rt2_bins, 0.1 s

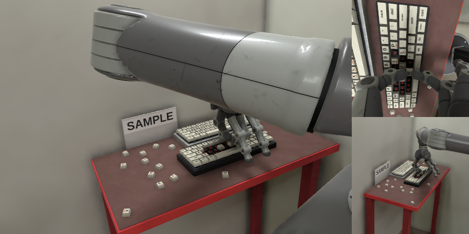R 532 -242 46, -7 1 -100, -98 20 7, 9, tips 0 -20 158, 30 110 168, 0 13 160, -30 110 168. Camera 44 319 443, 75 -55 -38, -61 -79 -8

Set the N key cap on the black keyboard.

0 127 128 128 127 124 127 255 128 128 128 128 128 128 128 128 128 128 128 128
